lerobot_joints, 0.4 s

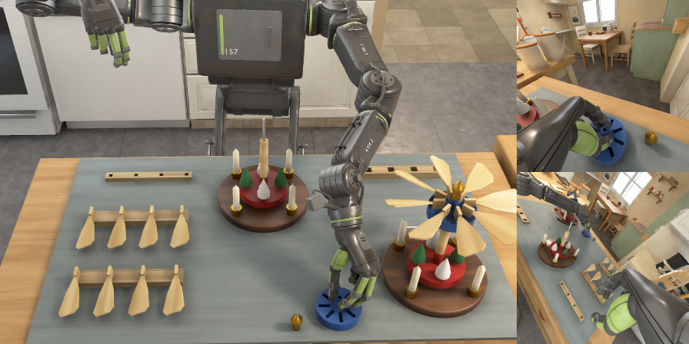R joints 129 73 -81 116 111 -90 20, 359 -268 309, 0 1 -100, 87 50 1, 32, tips 15 23 124, 24 70 125, 6 70 125, -10 40 66, -22 40 59. L joints 84 19 -84 42 49 -54 95, 777 218 49, 39 -32 -86, -64 -77 0, 10, tips 15 -34 124, 24 -58 125, 7 -59 125, -10 -40 66, -21 -39 59. Torso joints 359. Base. Camera 1512 104 1008, -75 -4 -66, -6 100 0
{"right_j1.pos": 129.4, "right_j2.pos": 73.1, "right_j3.pos": -81.3, "right_j4.pos": 115.9, "right_j5.pos": 110.7, "right_j6.pos": -89.6, "right_j7.pos": 20.5, "right_grip.pos": 34, "right_thumb_x.pos": 15.0, "right_thumb_y.pos": 23.2, "right_thumb_z.pos": 124.3, "right_index_x.pos": 23.8, "right_index_y.pos": 70.4, "right_index_z.pos": 125.5, "right_middle_x.pos": 6.4, "right_middle_y.pos": 70.4, "right_middle_z.pos": 125.4, "right_ring_x.pos": -9.8, "right_ring_y.pos": 40.0, "right_ring_z.pos": 66.4, "right_little_x.pos": -21.7, "right_little_y.pos": 39.6, "right_little_z.pos": 59.5, "left_j1.pos": 83.7, "left_j2.pos": 18.9, "left_j3.pos": -84.4, "left_j4.pos": 41.5, "left_j5.pos": 49.2, "left_j6.pos": -53.8, "left_j7.pos": 94.9, "left_grip.pos": 10, "left_thumb_x.pos": 15.2, "left_thumb_y.pos": -33.8, "left_thumb_z.pos": 124.4, "left_index_x.pos": 23.8, "left_index_y.pos": -57.8, "left_index_z.pos": 125.1, "left_middle_x.pos": 6.6, "left_middle_y.pos": -59.1, "left_middle_z.pos": 125.4, "left_ring_x.pos": -9.8, "left_ring_y.pos": -40.1, "left_ring_z.pos": 65.6, "left_little_x.pos": -21.3, "left_little_y.pos": -39.1, "left_little_z.pos": 59.0, "t1.pos": 358.8, "forward.pos": 0.0, "left.pos": 0.0, "turn_left.pos": 0.0}

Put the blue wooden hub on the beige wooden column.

{"right_j1.pos": 129.4, "right_j2.pos": 73.2, "right_j3.pos": -81.2, "right_j4.pos": 116.0, "right_j5.pos": 110.7, "right_j6.pos": -89.7, "right_j7.pos": 20.5, "right_grip.pos": 34, "right_thumb_x.pos": 14.7, "right_thumb_y.pos": 23.3, "right_thumb_z.pos": 124.3, "right_index_x.pos": 23.9, "right_index_y.pos": 71.1, "right_index_z.pos": 125.5, "right_middle_x.pos": 6.5, "right_middle_y.pos": 70.5, "right_middle_z.pos": 125.4, "right_ring_x.pos": -9.8, "right_ring_y.pos": 40.0, "right_ring_z.pos": 66.5, "right_little_x.pos": -21.5, "right_little_y.pos": 39.6, "right_little_z.pos": 59.6, "left_j1.pos": 86.9, "left_j2.pos": 23.6, "left_j3.pos": -83.1, "left_j4.pos": 54.0, "left_j5.pos": 48.7, "left_j6.pos": -61.5, "left_j7.pos": 97.4, "left_grip.pos": 0, "left_thumb_x.pos": 16.3, "left_thumb_y.pos": -45.2, "left_thumb_z.pos": 121.3, "left_index_x.pos": 22.6, "left_index_y.pos": -53.5, "left_index_z.pos": 123.9, "left_middle_x.pos": 6.0, "left_middle_y.pos": -52.7, "left_middle_z.pos": 123.4, "left_ring_x.pos": -9.8, "left_ring_y.pos": -40.0, "left_ring_z.pos": 61.3, "left_little_x.pos": -20.2, "left_little_y.pos": -40.1, "left_little_z.pos": 54.2, "t1.pos": 358.9, "forward.pos": 0.0, "left.pos": -0.1, "turn_left.pos": 0.0}
